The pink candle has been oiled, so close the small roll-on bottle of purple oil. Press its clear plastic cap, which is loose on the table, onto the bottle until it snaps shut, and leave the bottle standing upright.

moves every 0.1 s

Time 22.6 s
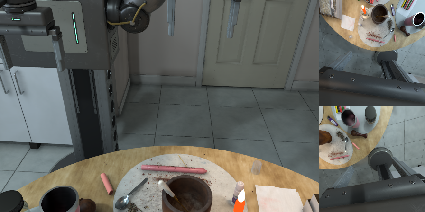C534 R430572396500600500400500506110e376497436 L520553397500600500400500506110e527489460

L500500500500500500495
L503503501
L508507502500500500489e502500505
L519515503e504500509
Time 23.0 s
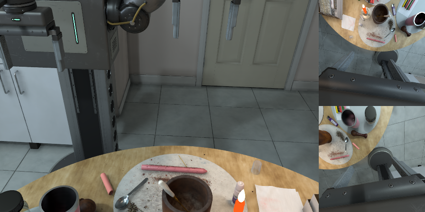C534 R430572395500600500400500506110e377497436 L522554397500600500400500506099e527489460

L530523503500500500493e511504509
L538533503e523513505
L541542503500500500491
L542549503
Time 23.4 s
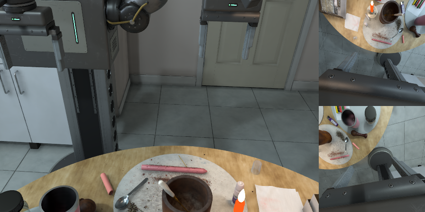C534 R430572396500600500400500506110e376497436 L536568399500600500400500506083e534493463

L542550504500500500492
L538550503
L534551503500500499492
L532553503
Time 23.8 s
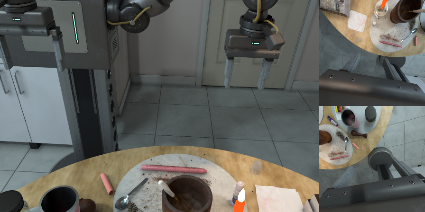C534 R430572396500600500400500506110e376497436 L549585400499600500400499506067e546505462

L532554503500500499492
L531555503
L528556502499500500495
L525558502
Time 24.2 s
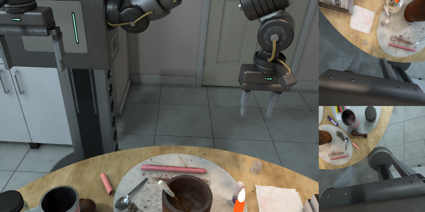C534 R430572395500600500400500506110e376497436 L562609401499600500400499506054e556518461

L523559502500500500496
L520559502
L516557502
L511552501
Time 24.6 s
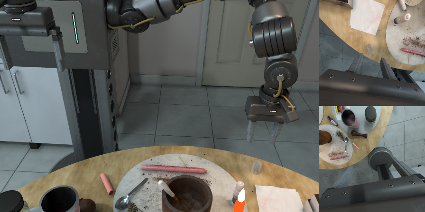C534 R430572395500600500400500506110e376497436 L569629402499600501400499506050e561531457

L508542501
L504530500499500499500
L502520499
L500510499
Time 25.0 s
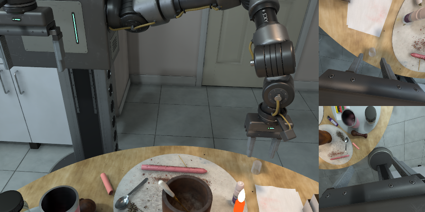C534 R430572395500600500400500506110e377497436 L571643402500600500400500506050e563539454

L500504499
hold
hold
hold
L499503501
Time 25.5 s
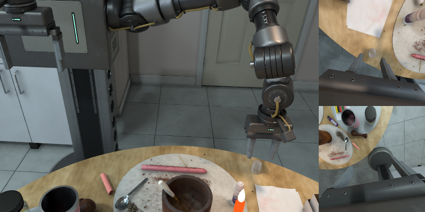C534 R430572395500600500400500506110e377497436 L571643402500600500400500506050e563539454

L499509501
L499518501
L499525500
L500525500
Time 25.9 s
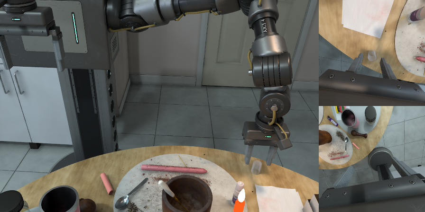C534 R430572396500600500400500506110e377497436 L571649402500600500400500506050e563542452

L501520499
L500513500
L499507499
hold
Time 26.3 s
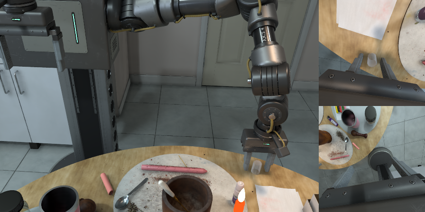C534 R430572395500600500400500506110e377497436 L571655402500600500400500506050e563546450

hold
L500500500
L500500500500500500465
hold
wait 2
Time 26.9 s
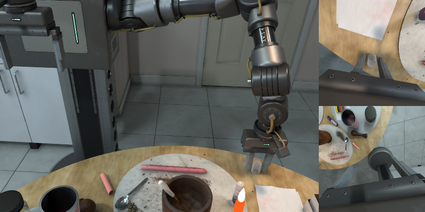C534 R430572395500600500400500506110e377497436 L571655402500600500400500506036e563546450

hold
hold
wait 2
L499495501
L499488500
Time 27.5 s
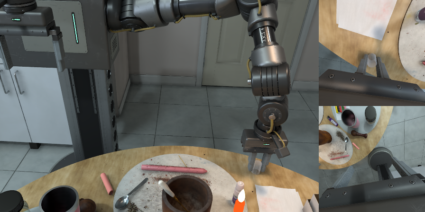C534 R430572395500600500400500506110e377497436 L571655402500600500400500506024e563546450

L497475498
L494464496
L490454490
L487451484
